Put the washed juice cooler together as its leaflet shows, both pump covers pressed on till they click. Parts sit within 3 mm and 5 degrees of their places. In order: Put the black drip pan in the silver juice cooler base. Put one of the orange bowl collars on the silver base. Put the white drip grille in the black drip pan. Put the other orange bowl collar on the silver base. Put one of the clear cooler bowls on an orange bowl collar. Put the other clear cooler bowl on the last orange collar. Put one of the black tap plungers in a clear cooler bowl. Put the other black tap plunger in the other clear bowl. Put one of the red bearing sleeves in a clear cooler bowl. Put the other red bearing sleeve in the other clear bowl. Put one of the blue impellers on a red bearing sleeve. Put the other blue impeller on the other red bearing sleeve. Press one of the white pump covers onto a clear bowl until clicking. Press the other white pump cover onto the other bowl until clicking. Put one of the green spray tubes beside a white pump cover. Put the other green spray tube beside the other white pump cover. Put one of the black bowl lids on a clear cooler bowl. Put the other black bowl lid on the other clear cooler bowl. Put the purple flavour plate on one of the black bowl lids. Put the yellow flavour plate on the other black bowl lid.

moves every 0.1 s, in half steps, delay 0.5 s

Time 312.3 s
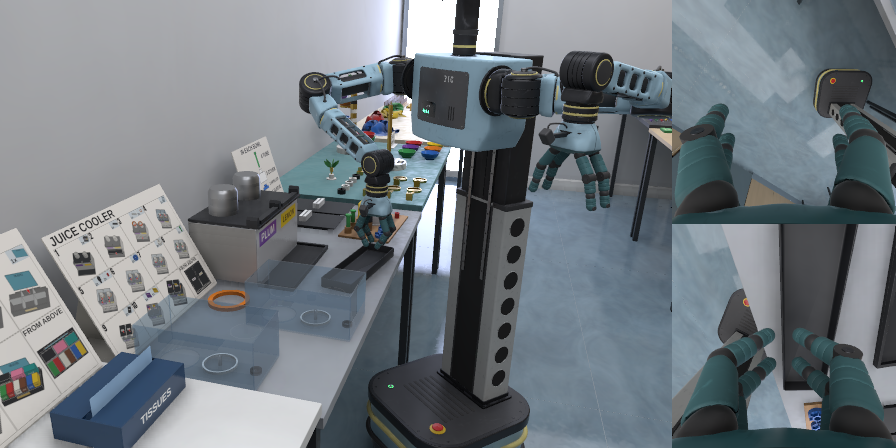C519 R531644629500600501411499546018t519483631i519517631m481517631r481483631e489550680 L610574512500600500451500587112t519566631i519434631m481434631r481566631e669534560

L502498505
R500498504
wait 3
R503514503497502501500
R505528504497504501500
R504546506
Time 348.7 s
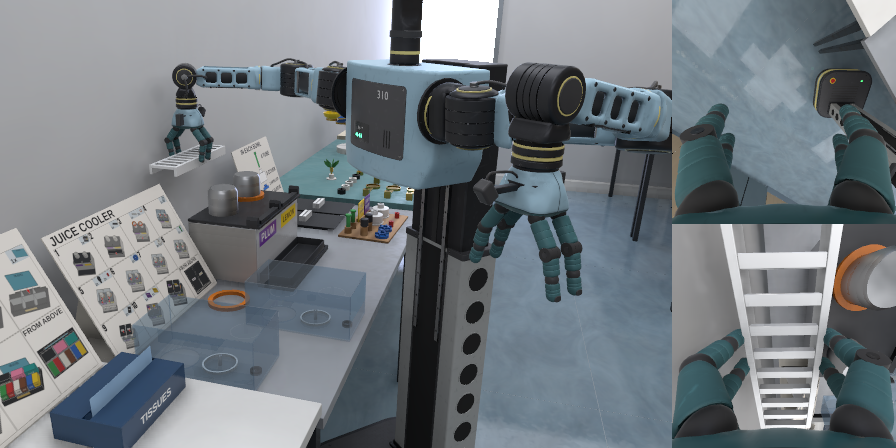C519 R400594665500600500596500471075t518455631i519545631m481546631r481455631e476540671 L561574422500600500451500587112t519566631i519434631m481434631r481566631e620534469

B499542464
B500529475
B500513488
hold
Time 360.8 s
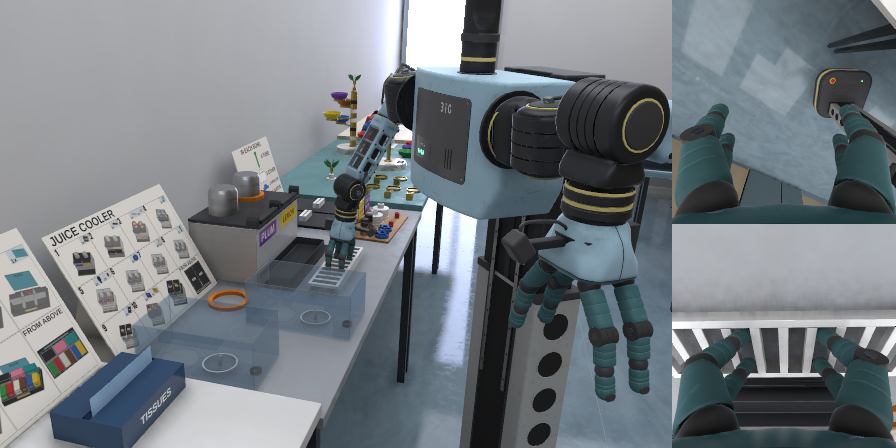C519 R507661630489599504472500404068t518458631i519541631m481542631r481458631e549540638 L559574375500600500470500595112t519566631i519434631m481434631r481566631e626534409

Rt500517497i500474495m500474495r500526495
Rt500528493i500458487m500458487r500542487
Rt500532491i500453482m500454482r500547482
Rt500529492i500455483m500456484r500544484
Rt500527494i500458486m500458486r500541486
Rt500525495i500460488m500461488r500539488
Rt500523495i500462489m500463489r500537489
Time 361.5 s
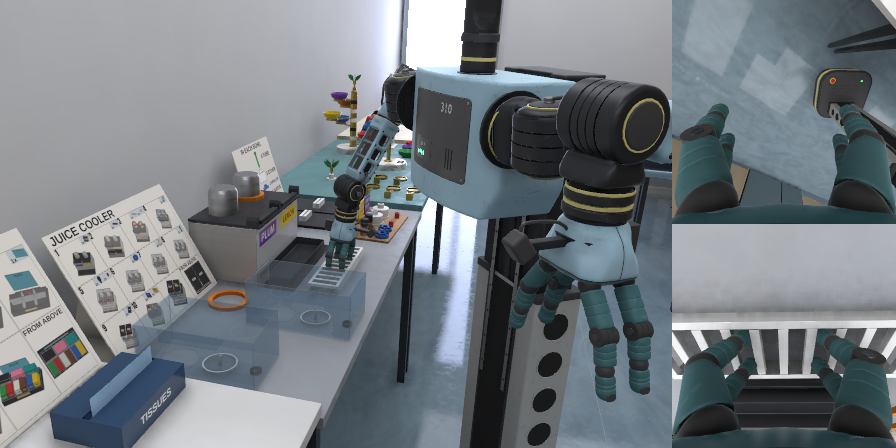C519 R507661630489599504472500404060t518462631i519538631m481538631r481462631e549540638 L559574375500600500470500595112t519566631i519434631m481434631r481566631e626534409

Rt500522496i500463490m500464490r500536490
R500496500i500464490m500465490r500534491
R500482500t500521496i500465490m500465491
R495462502
R467440509
R433428520
R400438531e472488503
R381460537e449512505
R389490534
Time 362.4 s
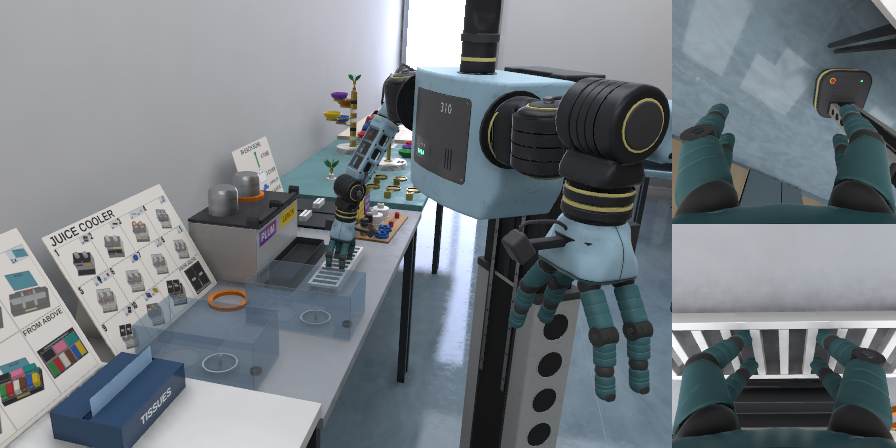C519 R507661630489599503472500404060t518462631i519538631m481538631r481462631e550540638 L559574375500600500470500595112t519566631i519434631m481434631r481566631e626534409

R410510527500500500500
R433520520
R451522515
R472514509
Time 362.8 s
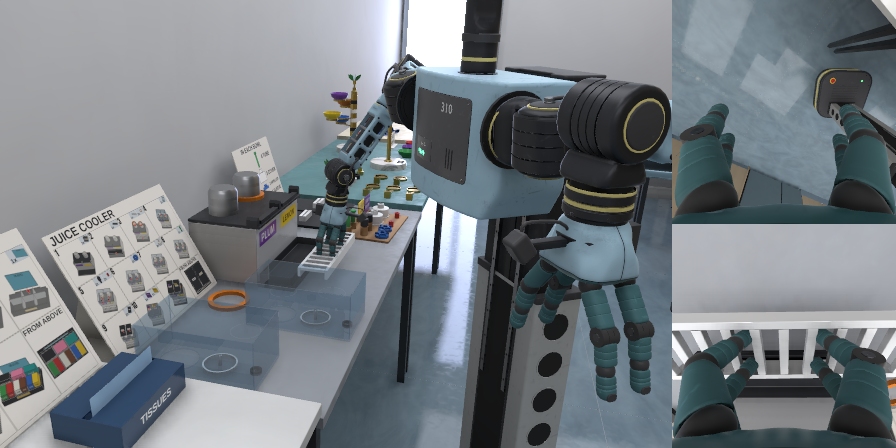C519 R498650633489599504471501404060t518462631i519538631m481538631r481462631e550534638 L560574375500600500470500595112t519566631i519434631m481434631r481566631e626534409

hold
hold
hold
hold
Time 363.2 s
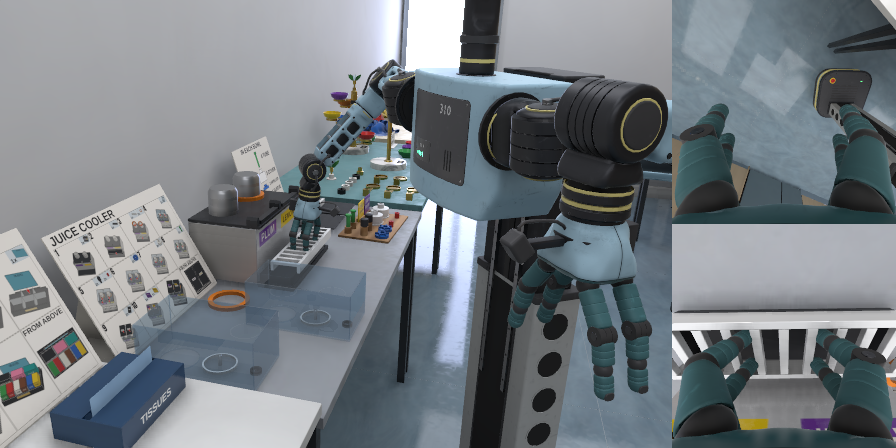C519 R482650638490599503472500404060t518462631i519538631m481538631r481462631e538539638 L559574375500600500470500595112t519566631i519434631m481434631r481566631e626535409

hold
hold
hold
R503498499
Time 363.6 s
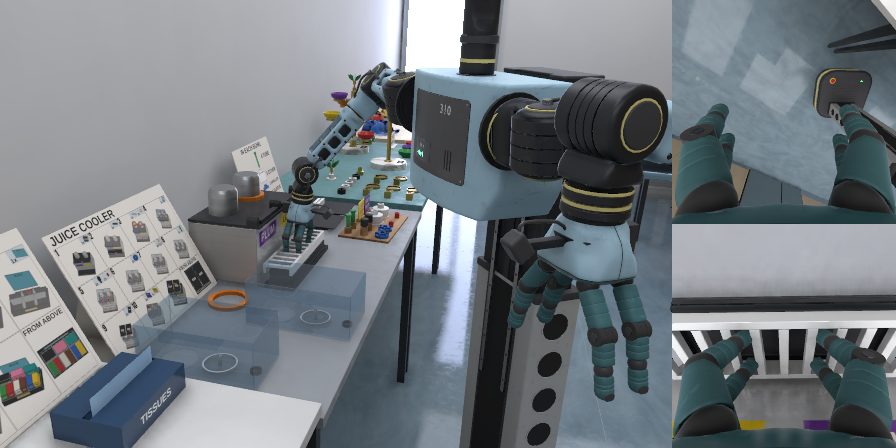C519 R477652640490599503471500404060t518462631i519538631m481538631r481462631e534540638 L559574375500600500470500595112t519566631i519434631m481434631r481566631e626535409

hold
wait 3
R497498501497500501500
R493496501494500504500
R490494502491500505500
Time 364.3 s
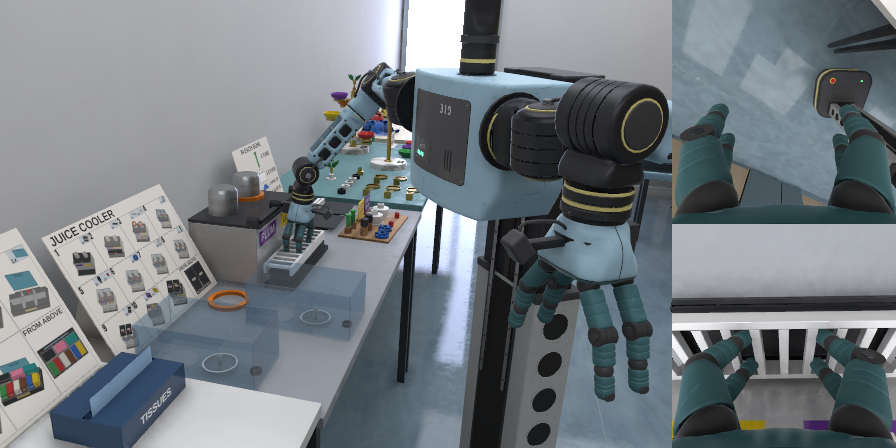C519 R478652640490599504472500404060t518462631i519538631m481538631r481462631e534540638 L559574375500600500470500595112t519566631i519434631m481434631r481566631e626535409

R494500504
R498506504
R501510503
R502506505e489496499
R503506508503500499500e487494499
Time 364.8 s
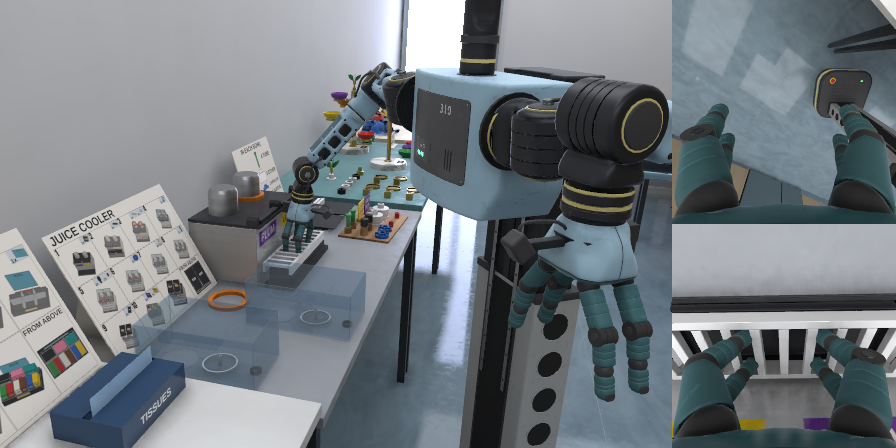C519 R477652640489599501472498404060t518462631i519538631m481538631r481462631e534540638 L559574375500600500470500595112t519566631i519434631m481434631r481566631e626535409

R502506505504500500500
R500510500507500499500
R501512498
R501512498
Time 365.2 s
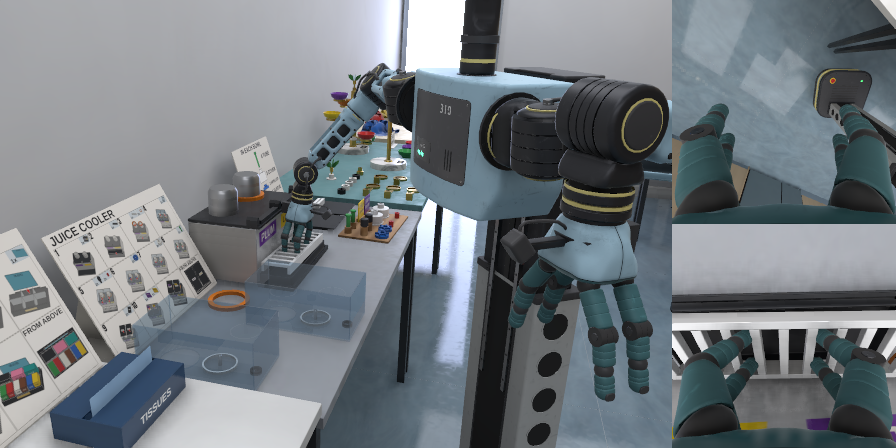C519 R476653640488599499472496404060t518462631i519538631m481538631r481462631e533541638 L559574375500600500470500595112t519566631i519434631m481434631r481566631e626535409

R501512498
R499512497
R501512498
R501512498
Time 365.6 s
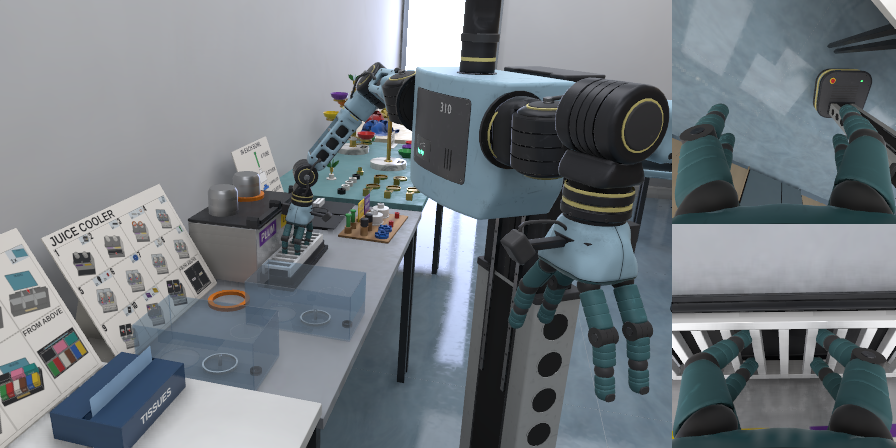C519 R476654641488599501472498404060t518462631i519538631m481538631r481462631e531540638 L559574375500600500470500595112t519566631i519434631m481434631r481566631e626534409

R502512496
R502510496
R501506498
hold
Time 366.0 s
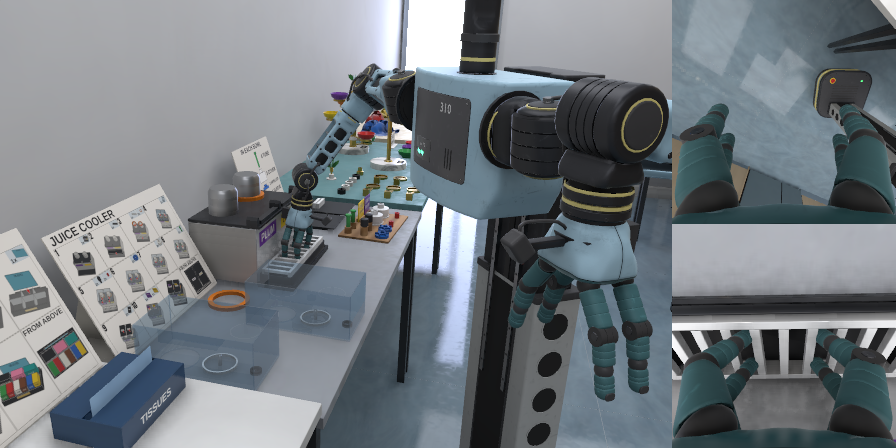C519 R476657641488599503471499404060t518462631i519538631m481538631r481462631e529541637 L559574375500600500470500595112t519566631i519434631m481434631r481566631e626534409

hold
hold
R500502500t500516498i500473494m500473494r500526495
Rt500506500i500490499m500491499r500509499
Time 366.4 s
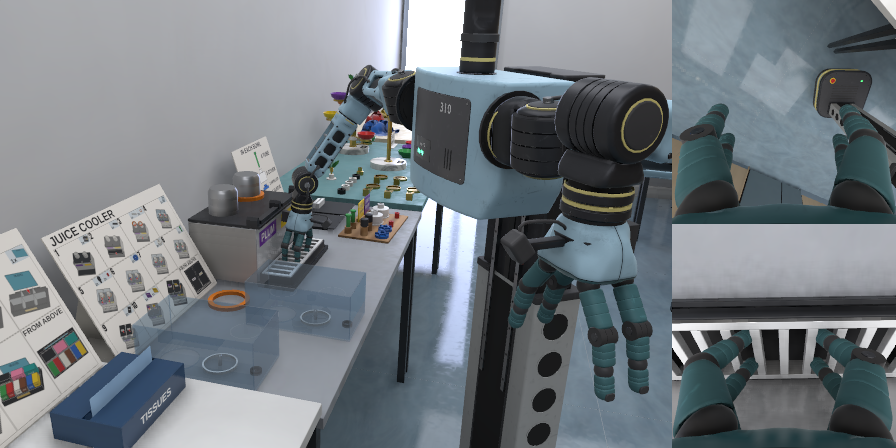C519 R476659640488599503472499404060t518462631i519538631m481538631r481462631e527542637 L559574375500600500470500595112t519566631i519434631m481434631r481566631e626534409

Rt500499500i500501500m500501500r500499500
Rt500497500i500503500m500503500r500497500
Rt500497500i500503500m500503500r500497500
hold
R500498500m500501500
R500488500
R500476500
R502468501
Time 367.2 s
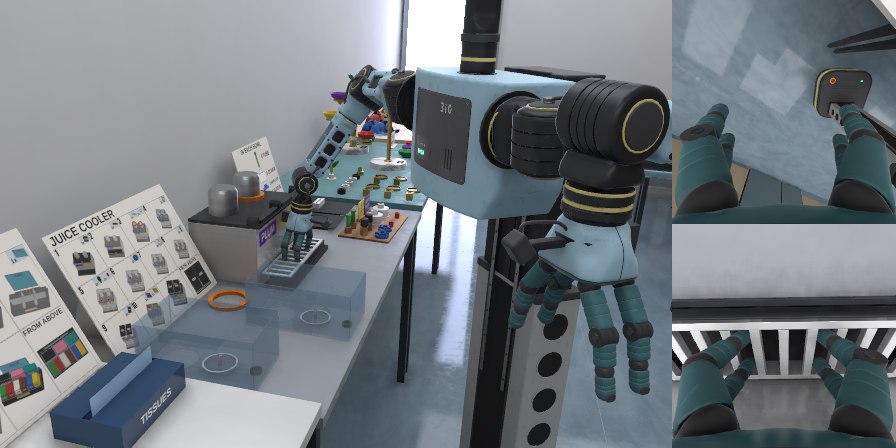C519 R476659640488599503472499404065t518459631i519541631m481541631r481460631e526542637 L559574375500600500470500595112t519566631i519434631m481434631r481566631e626534409

R502466501
R502476501
hold
hold
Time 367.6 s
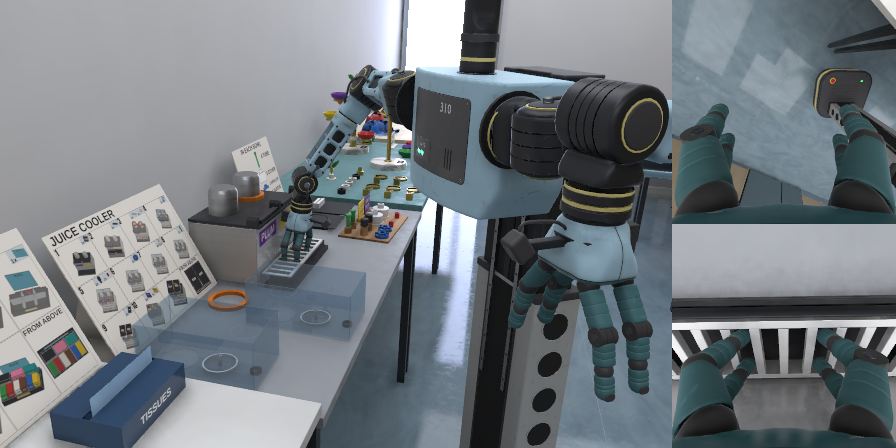C519 R476658640488599503472499404067t518458631i519541631m481542631r481458631e526542637 L559574375500600500470500595112t519566631i519434631m481434631r481566631e626534409

hold
hold
hold
R501482498t500489500i500511500m500511500r500488500e506488501 Le498500499
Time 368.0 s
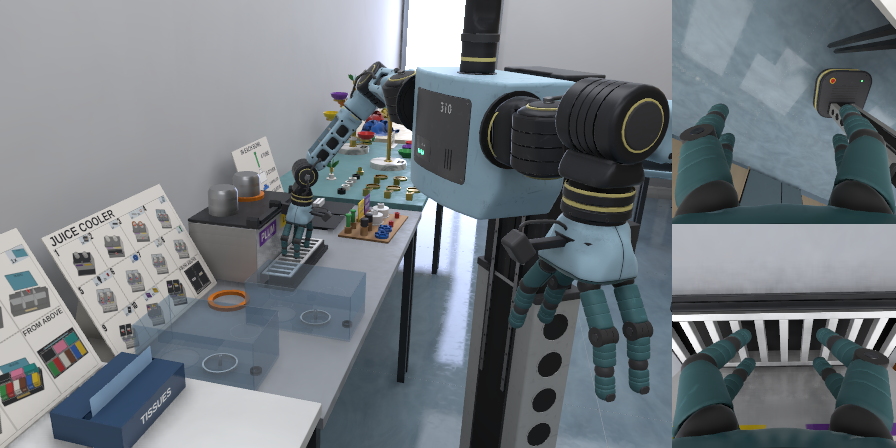C519 R476653640488599503471499404068t518458631i519542631m481542631r481458631e531540638 L559574375500600500470500595112t519566631i519434631m481434631r481566631e626534409

R501458498t500477500i500523500m500523500r500477500e523484502
R500422500t500481501i500522500m500522500r500478500
R502390501t500487500
R502362501
R501348498e580466493
R492348488501496498500e568474492
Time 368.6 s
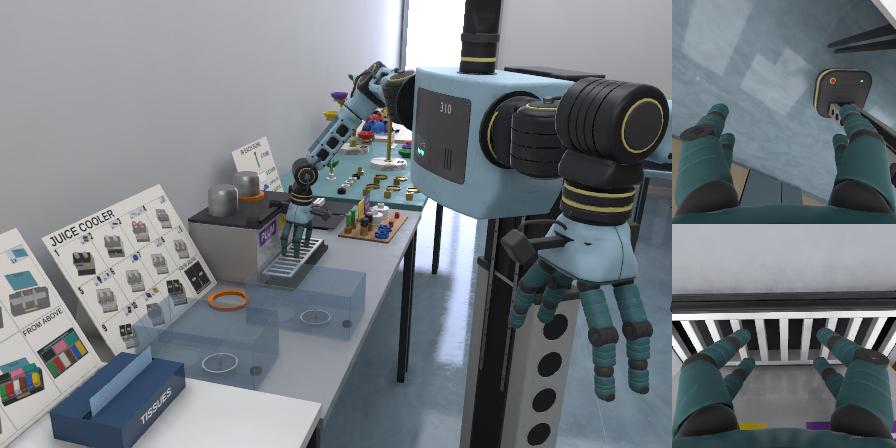C519 R476652640488599503471499404073t518455631i519544631m481544631r481456631e532539638 L559574375500600500470500595112t519566631i519434631m481434631r481566631e626534409

R480360471499492497500
R455400435498480495500
R431444402497470492500
R413478378497462492500
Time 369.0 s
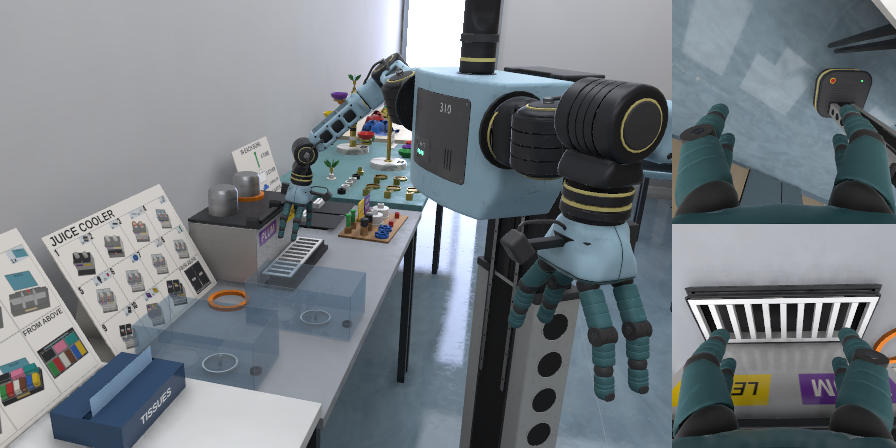C519 R476636640488599503471499404112t518434631i519565631m481565631r481435631e542533638 L559574375500600500470500595112t519566631i519434631m481434631r481566631e626535409

R407494368500458491500
R408498367499458493500
R408498365499458493500
R410498366499460493500
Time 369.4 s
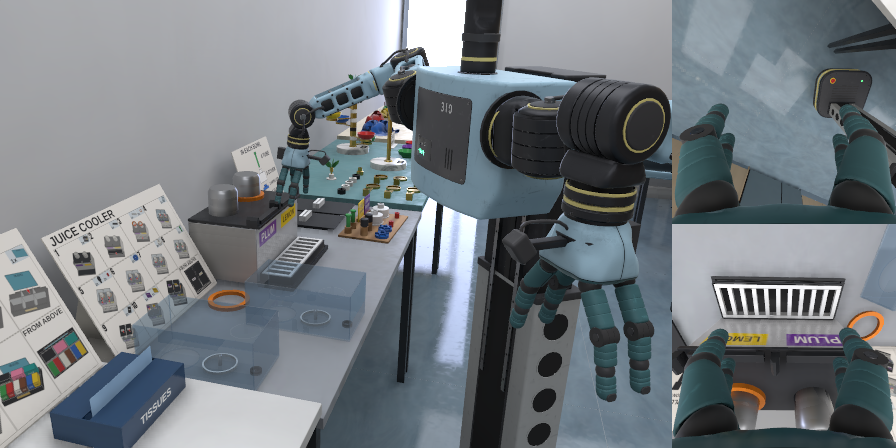C519 R473611635489599503476500403112t518434631i519566631m481566631r481434631e550529637 L560574375500600500470500595112t519566631i519434631m481434631r481566631e626534409

R413506369501460494500
R426540388502466496500
R444580412502474496500
R466618445501484498500
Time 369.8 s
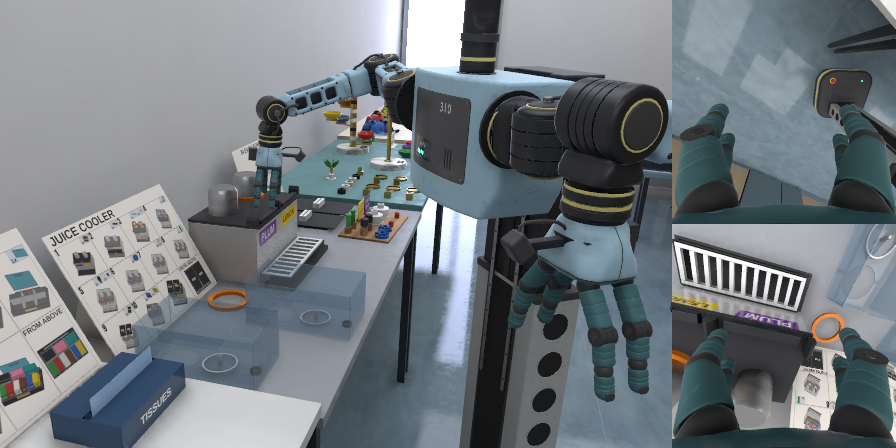C519 R458609614494600500500500400112t518434631i519566631m481566631r481434631e531534637 L559574375500600500470500595112t519566631i519434631m481434631r481566631e626534409

R483642470e454540461
R494648489499496502500
R497640497
R498610499
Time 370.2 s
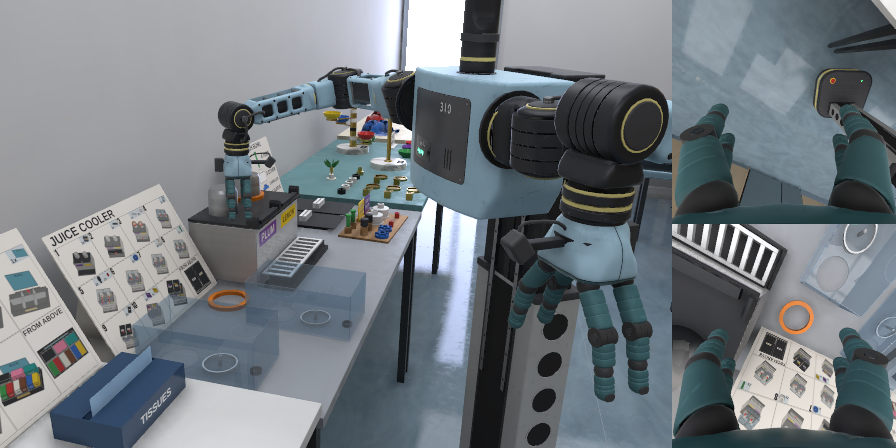C519 R442611591499600500523500403112t518434631i519566631m481566631r481434631e508543630 L559574375500600500470500595112t519566631i519434631m481434631r481566631e626534409

R500580500500498504500
R501544503
hold
hold
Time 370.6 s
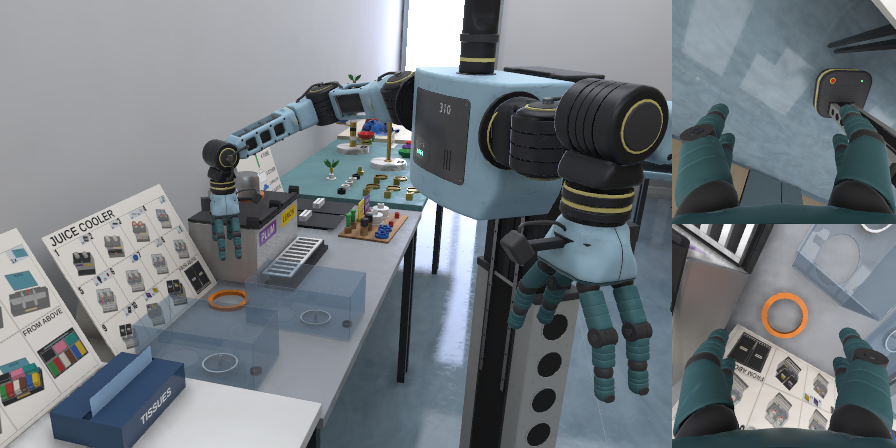C519 R437633583501600500530500405112t518434631i519566631m481566631r481434631e497551621 L559574375500600500470500595112t519566631i519434631m481434631r481566631e626535409

hold
hold
hold
hold
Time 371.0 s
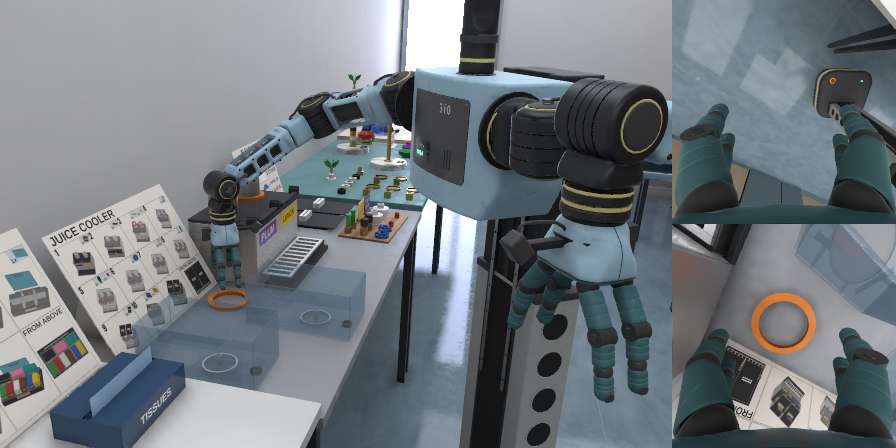C519 R437649582500600500532500405112t518434631i519566631m481566631r481434631e494557617 L559574375500600500470500595112t519566631i519434631m481434631r481566631e626535409

hold
R503498503
hold
R501500503
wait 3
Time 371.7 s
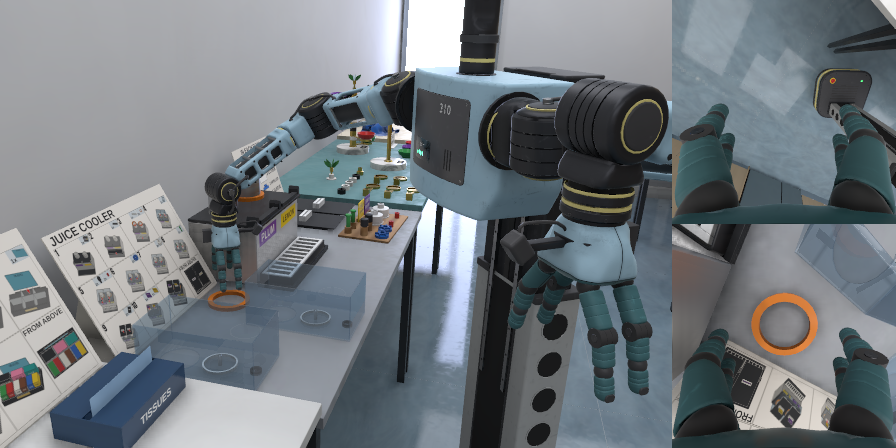C519 R437650583500600500532500405112t518434631i519566631m481566631r481434631e494557617 L559574375500600500470500595112t519566631i519434631m481434631r481566631e626535409

R504514500501500498500
R507532499
R507552499
R504564500
R502562501
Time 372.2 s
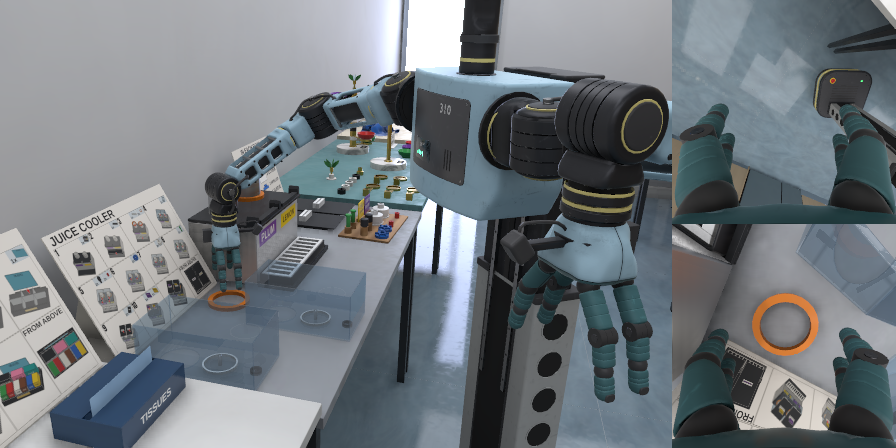C519 R437650583500600500532500405112t518434631i519566631m481566631r481434631e494557617 L559574375500600500470500595112t519566631i519434631m481434631r481566631e626535409

R502552501
R503532499
R502516501
R502504501
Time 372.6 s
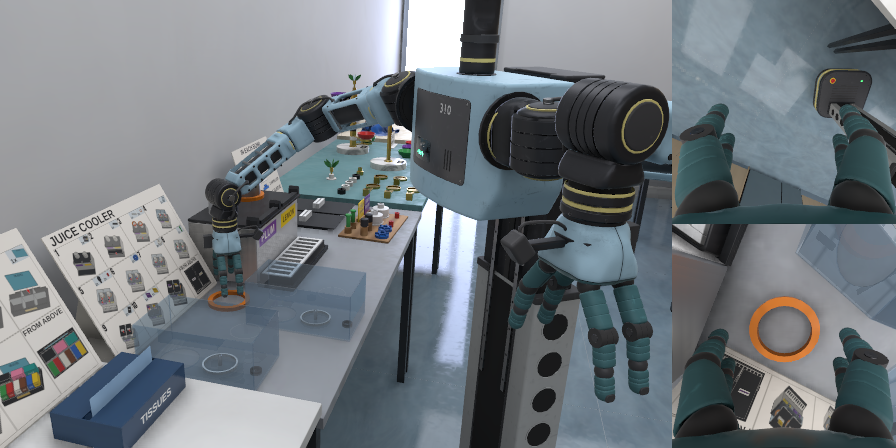C519 R438654583501600500532500405112t518434631i519566631m481566631r481434631e493559615 L559574375500600500470500595112t519566631i519434631m481434631r481566631e626535409

Rt500506500i500494500m500494500r500506500
Rt500512500i500488500m500488500r500513500
Ri500488500m500488500r500512500
Ri500495500m500495500r500504500
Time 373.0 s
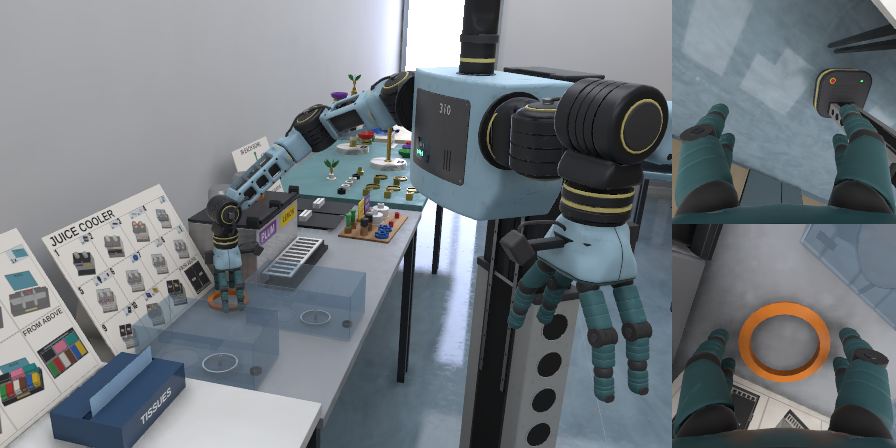C519 R438664583501600500532500405112t518434631i519566631m481566631r481434631e492564611 L559574375500600500470500595112t519566631i519434631m481434631r481566631e626535409

Rt500506501i500488502m500488502r500512502
Rt500518501i500470501m500471501r500531501
Rt500530500i500452495m500453495r500549495
Rt500532499i500450493m500451493r500552493
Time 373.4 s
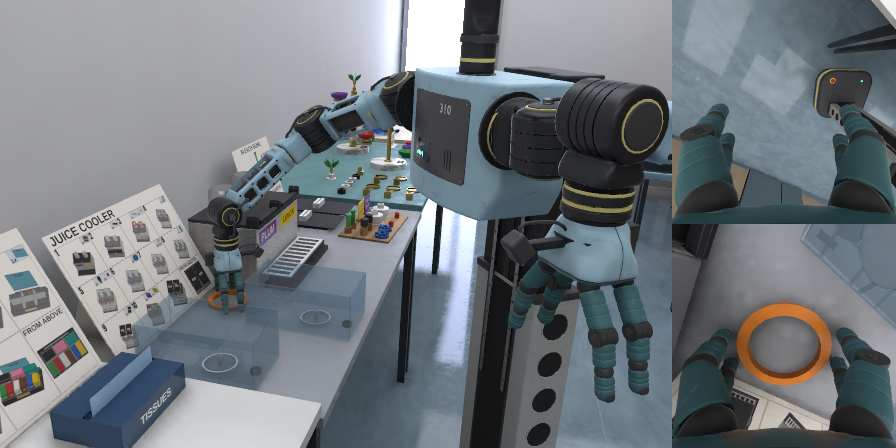C519 R438665583500600500532500405104t518440632i519560631m481560631r481440631e492564611 L559574375500600500470500595112t519566631i519434631m481434631r481566631e626535409

Rt500530499r500550493
Rt500528499i500452494m500453494r500548494
Ri500454495m500454495r500547495
Rt499526500i500455495m500456495r500546495
Rr500545496
Rt499525500i500456496m500457496r500544496
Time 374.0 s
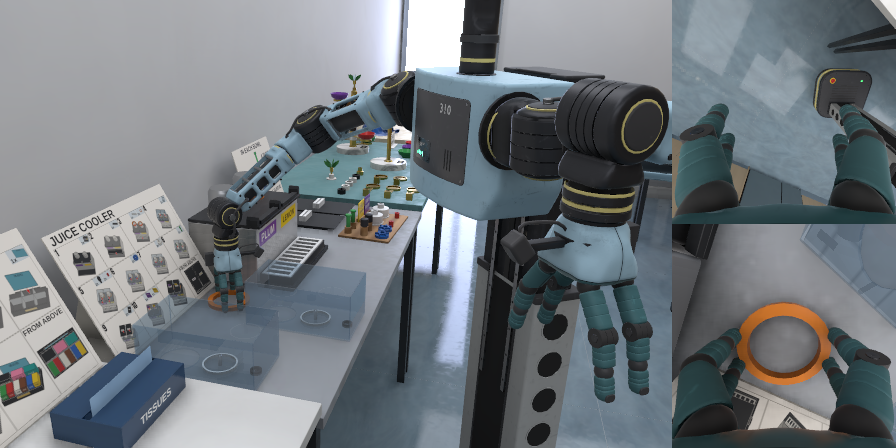C519 R438665583500600500532500405089t519449632i519553632m481552632r481447632e492564611 L559574375500600500470500595112t519566631i519434631m481434631r481566631e626535409

Rm500458496
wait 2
R500482500
R500460500
R501422503
R499392506500502500500
R499366513500504500500
R498352519498506499500
R495346524499508497500
R495346531499510497500
R491352549501516498500i501457496r501543496
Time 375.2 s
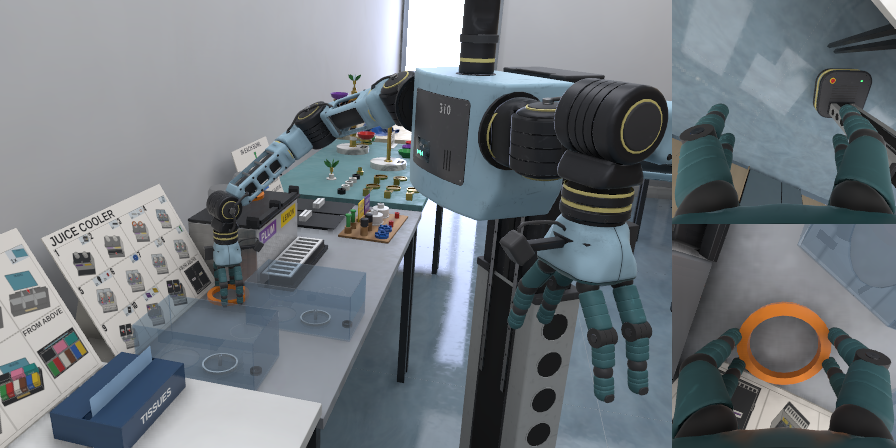C519 R438659583500600500532500405089t519449632i519553632m481552632r481447632e493561614 L559574375500600500470500595112t519566631i519434631m481434631r481566631e626535409

R488362569501524498500
R484380596501532498500
R481398617499538497500
R477424635501544498500
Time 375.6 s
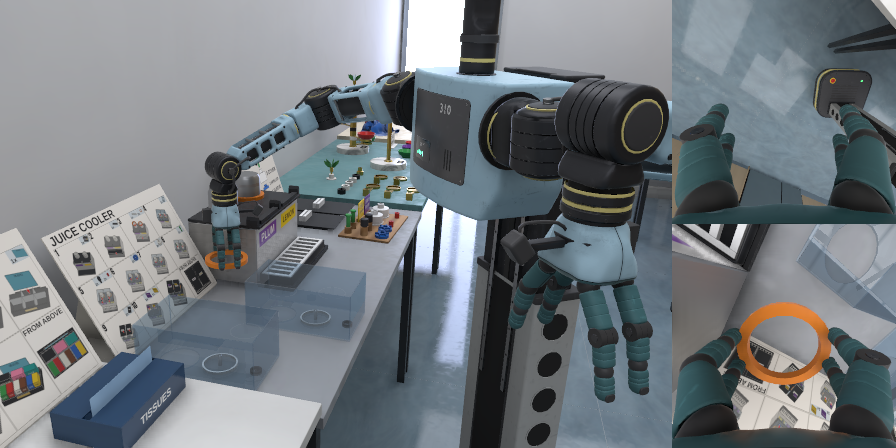C519 R437634586499600500528500404089t519449632i519553632m481552632r481447632e498551622 L559574375500600500470500595112t519566631i519434631m481434631r481566631e626535409

R473448644501548498500
R474474642500550500500
R476492632502546501500
R483508602502536501500
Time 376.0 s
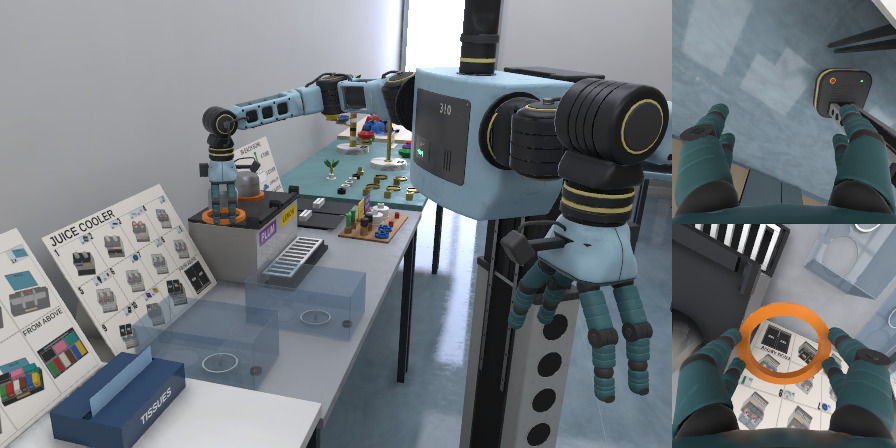C519 R435613594500600500519500402089t519449632i519553632m481552632r481447632e504544627 L559574375500600500470500595112t519566631i519434631m481434631r481566631e626535409

R490518568502524501500
R497516536
R500510515
hold
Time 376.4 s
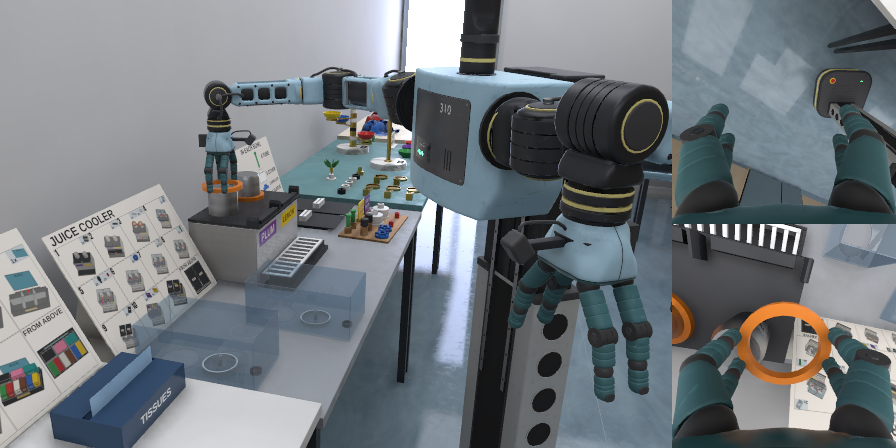C519 R430600620501600499489499401089t519449632i519553632m481552632r481447632e506542629 L559574375500600500470500595112t519566631i519434631m481434631r481566631e626535409

hold
R502498501502500501500
hold
hold
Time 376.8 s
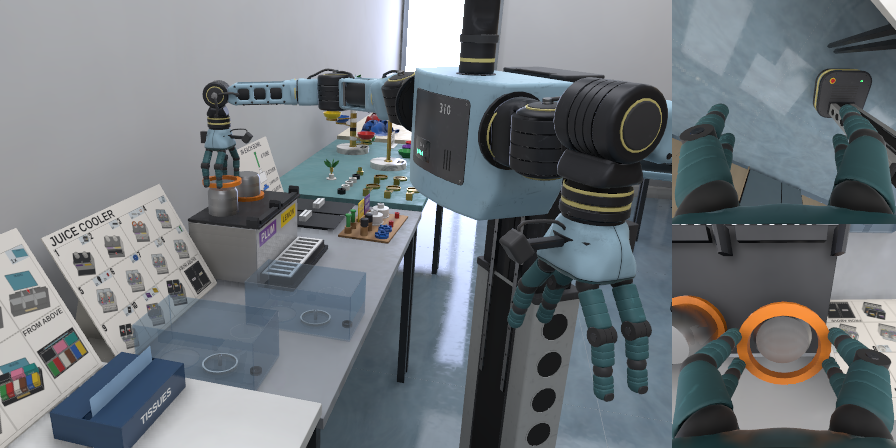C519 R428602634501600499472499404089t519449632i519553632m481552632r481447632e503543627 L559574375500600500470500595112t519566631i519434631m481434631r481566631e626535409

R503508497
R504518495
R504530495
R503536497499500502500i501457496m501459496r501542496
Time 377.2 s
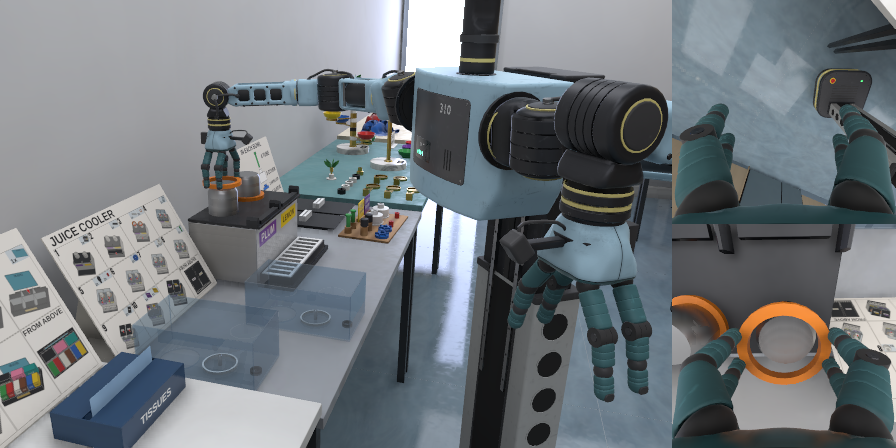C519 R427602635500600500472500404089t519449632i519553632m481552632r481447632e503543627 L559574375500600500470500595112t519566631i519434631m481434631r481566631e626535409

R503540499e500500500
R503542499
R503542499
R502542501
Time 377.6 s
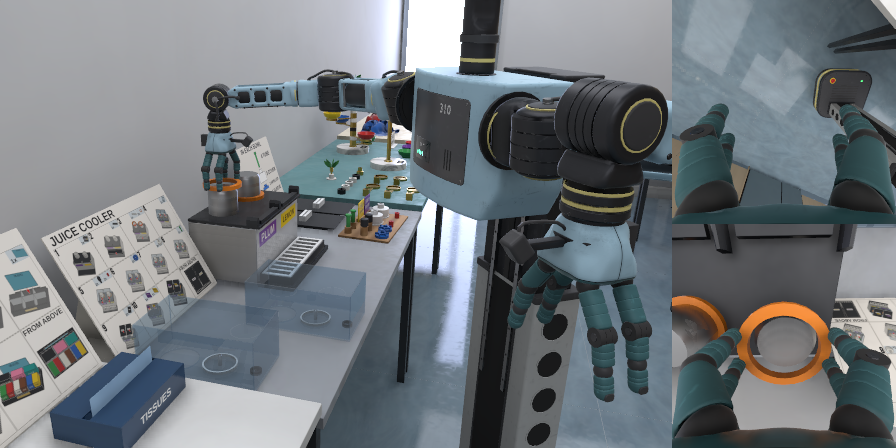C519 R428604634500600500472500404089t519449632i519553632m481552632r481447632e503543627 L559574375500600500470500595112t519566631i519434631m481434631r481566631e626535409

R502540501
R503538499i501457496m501459496r501542496
R504534502i501457496m501459496r501542496
R504528502i501458496m501459496r501542496
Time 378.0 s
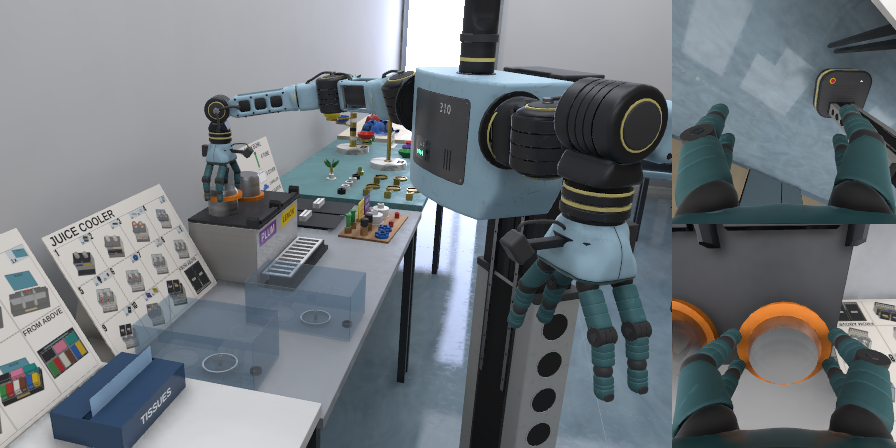C519 R428611634500600500472500404089t519449632i519553632m481552632r481447632e503544627 L559574375500600500470500595112t519566631i519434631m481434631r481566631e626535409

R503516499i501458496m501459496r501542496
Ri501458496m501459496r501542496
Ri501458496m501459496r501542496
Ri501458496m501459496r501542496
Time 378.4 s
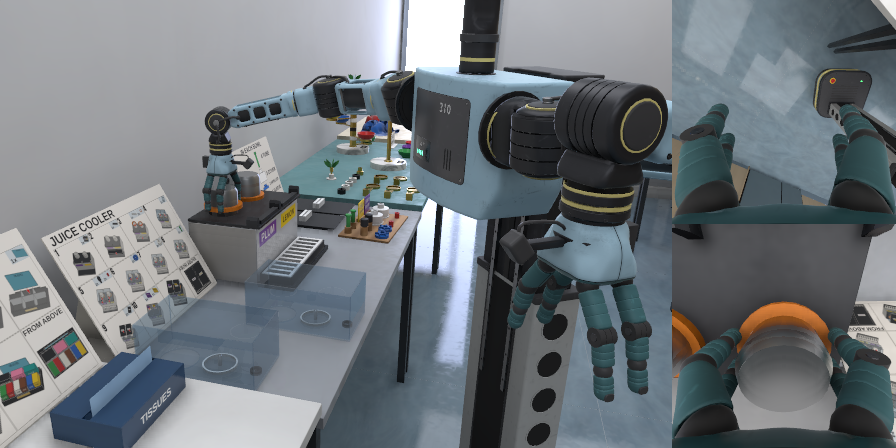C519 R428619634500600500472500404089t519449632i519553632m481552632r481447632e502546626 L559574375500600500470500595112t519566631i519434631m481434631r481566631e626534409

Ri501458496m501459496r501542496
Ri501458496m501459496r501542496
Ri501458496m501459496r501542496
Ri501458496m501459496r501542496
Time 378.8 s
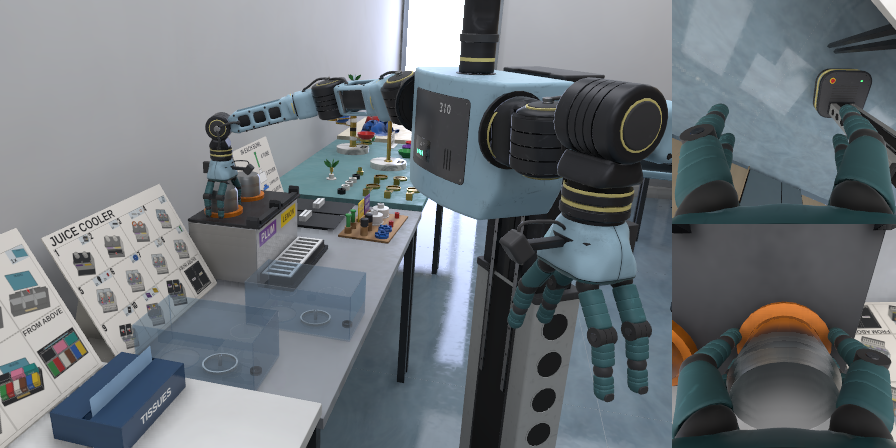C519 R428622634500600500472500404089t519449632i519553632m481552632r481447632e501547625 L559574375500600500470500595112t519566631i519434631m481434631r481566631e626534409

Ri501458496m501459496r501542496
Ri501458496m501459496r501542496
Ri501458496m501459496r501542496
Ri501458496m502459496r501542496
Ri502458496m502459496r502542496
Ri502458496m502459496r502542496
Rt499512501i501478501m501479501r501521501
Rt500501500i500501500m500501500r500501500
Rt500498500i500502500m500502500r500498500
Rt500496500i500504500m500504500r500496500
R503498499t500490500i500508500m500508500r500491500
Rt500490500i500508500m500509500r500492500
Rt500494500i500504500m500505500r500495500
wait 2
Rt500500499m500500499
Ri500500499
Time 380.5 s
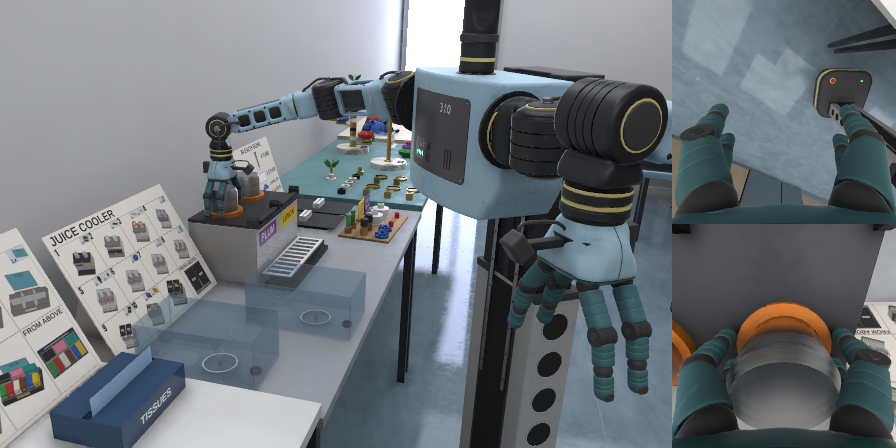C519 R428622634500600500472500404105t519440632i519561632m481560632r481439632e501547625 L559574375500600500470500595112t519566631i519434631m481434631r481566631e626534409

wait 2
Ri500501500
R502490501
R502476501
R502450501
R503420499
R502398501
R503388499
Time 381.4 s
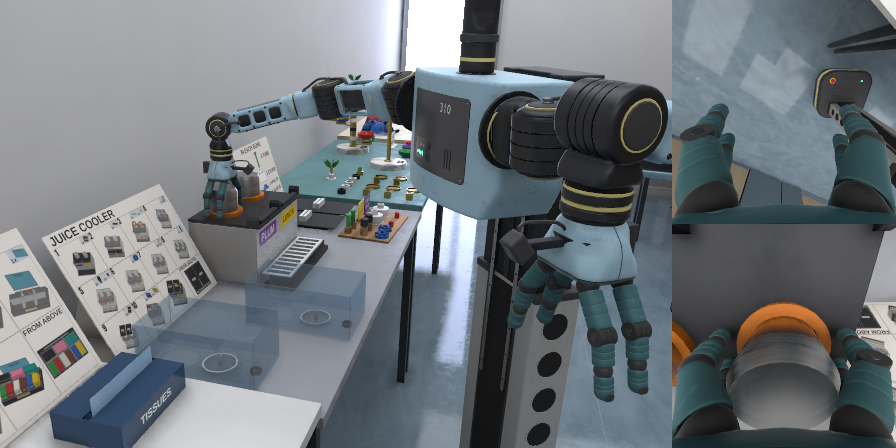C519 R428622634500600500472500404111t519436631i519563631m481563631r481436632e501547625 L559574375500600500470500595112t519566631i519434631m481434631r481566631e626534409

R502398501
R503420499
R502448501
hold
